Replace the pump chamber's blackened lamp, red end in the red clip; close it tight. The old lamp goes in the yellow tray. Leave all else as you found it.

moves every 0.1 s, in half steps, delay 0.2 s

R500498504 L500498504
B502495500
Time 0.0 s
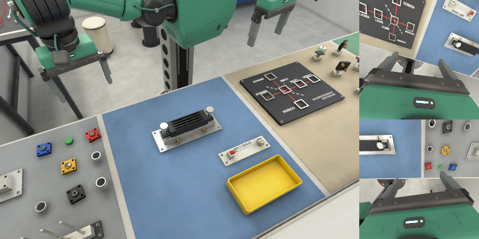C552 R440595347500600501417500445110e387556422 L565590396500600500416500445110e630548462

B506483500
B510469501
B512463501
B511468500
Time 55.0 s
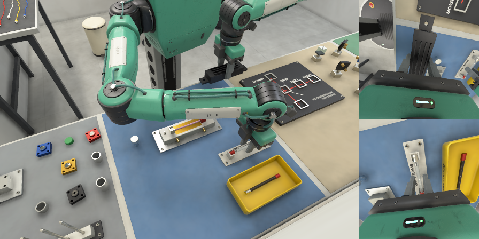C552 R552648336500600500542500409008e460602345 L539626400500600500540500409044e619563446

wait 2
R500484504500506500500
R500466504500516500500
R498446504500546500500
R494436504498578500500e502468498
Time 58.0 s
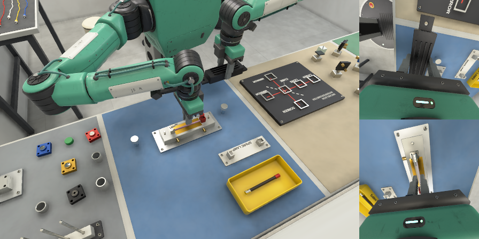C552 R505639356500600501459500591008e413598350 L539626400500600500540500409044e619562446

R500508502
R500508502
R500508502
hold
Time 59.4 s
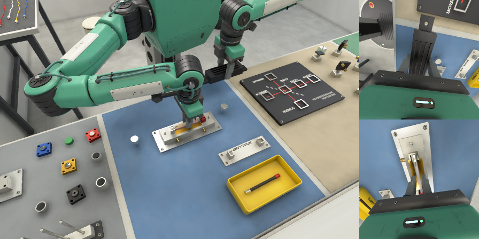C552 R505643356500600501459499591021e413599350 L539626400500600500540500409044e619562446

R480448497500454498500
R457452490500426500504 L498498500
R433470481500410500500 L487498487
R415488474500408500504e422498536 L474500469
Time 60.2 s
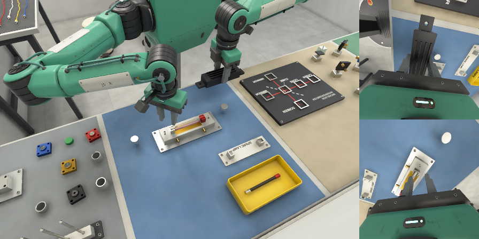C552 R482632348500600501401500517036e392596362 L531627389500600500540500409044e610563437

R417510476498404500500 L436504419
R431520479500410502500 L438504419
R457528488500426502500 L438504417
R482530497498448500500 L438504419
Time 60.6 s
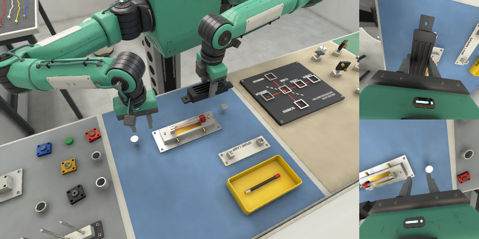C552 R466634343501600500409501459040e378596373 L519628374500600501540501409044e593567426

R496520502498472500500 L444514429
R500506504500490500503 L455526442
R502498504500500500500 L474532467
L489530487
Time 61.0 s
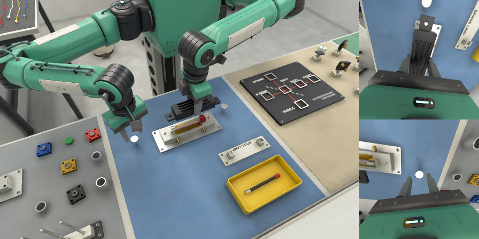C552 R462639342500600500427500432040e376597375 L507631358500600501541501409044e576572418

L500516498
L500502502
hold
hold
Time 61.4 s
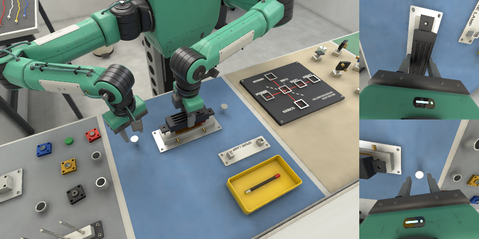C552 R462639342500600500427500432043e376597375 L505636354500600500540500409044e574575417

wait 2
L502506504
L502514504
L502518504
L502518504
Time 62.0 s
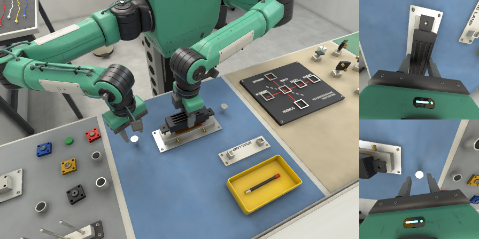C552 R462639342500600500426500432043e376597375 L505638354500600500540500409044e574575417

L500520504
L500520502
L500512502
hold
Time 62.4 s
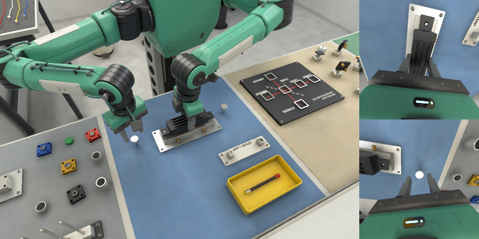C552 R462639342500600500426500432043e376597375 L505642354500600500540500409044e574578416

L500498504
hold
R500496502500494500500 L500500504500500500510
R500496502500468500500 L500500504500500500508
R500498502500436500500 L500496504500500500512
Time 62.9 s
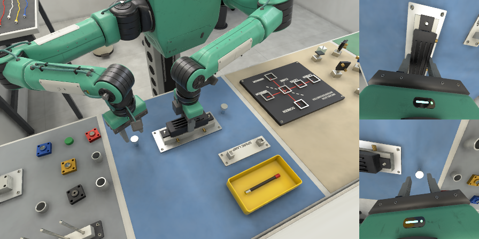C552 R462639342500600500427500431043e376597375 L505643354500600500540500409045e574578416

R500498504500412500500 L500476502
R500498504498402500500 L502454502500496500500
R500496504498398500500 L506440506500474500500
R500498502498398500500 L515438511500450500497
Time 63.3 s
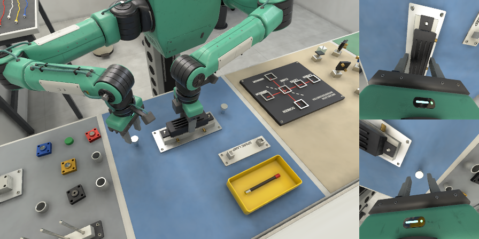C552 R462639342500600500476500403043e376597375 L505639354500600500541500409057e574576417

R502498502500396500500 L533458522500434500500
R502498502500396500500 L554482533500426500497
R502496502500398500500e500494500 L564496541500424500500e562470529
R500496504498398500500 L566498543500422500500
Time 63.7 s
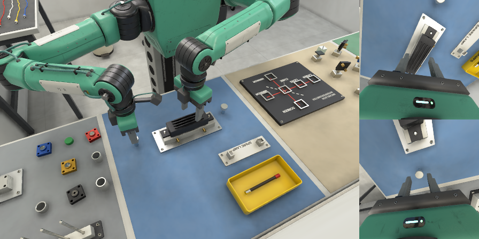C552 R462639342500600500548500412043e376598375 L511631358500600500576500435051e581569420

R498496504498396500500 L566500545500422498500
R500498502500398500500 L566500545500422498495
R502498500500412500500 L566500543500422500500
R500498502500432500500 L566502543500422500500
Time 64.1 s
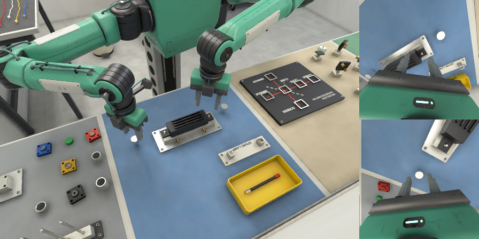C552 R462639342500600500597500476043e376597375 L526631368500600500600500492046e594562428

R500498504500462500500 L560510539500424500500
L550518534500424500496
L531528520500432500500
L517534511500444500500
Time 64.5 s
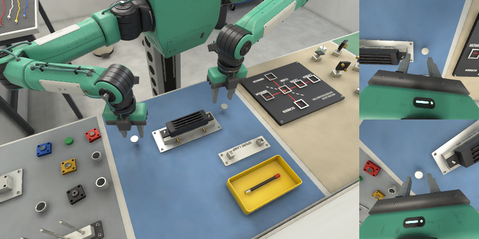C552 R462639342500600500600500499043e376597375 L537634374500600500592500540042e605558436

L506524506502468500500
hold
hold
L500498504
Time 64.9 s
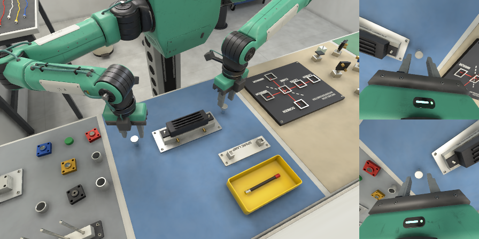C552 R462639342500600500600500499043e376597375 L539638375500600500578500563042e605558436

R500500502498500500495 L500502504500500498496
R500516502 L500516502
R498532502 L498532502
R500536502 L498538502e496516490
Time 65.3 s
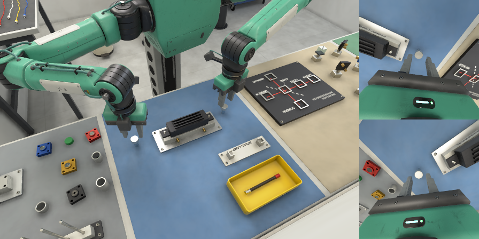C552 R462640342500600500600500499038e376597375 L539640375501600501578499562038e605559436

R500530502 L500530502e498512492
R500516504 L502516504e500508496
R500504504500500500497 L500504504498500502497
hold
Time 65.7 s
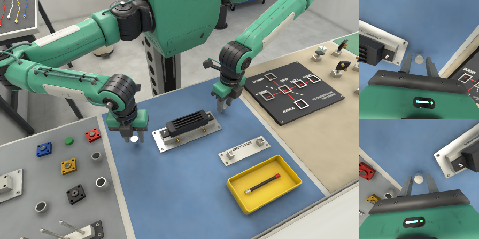C552 R462647342500600500600500499038e375598376 L539646375500600501578499562038e604561434

L500496502500500500500
hold
R500496502500500500486 L500498502500500500486
R500496502
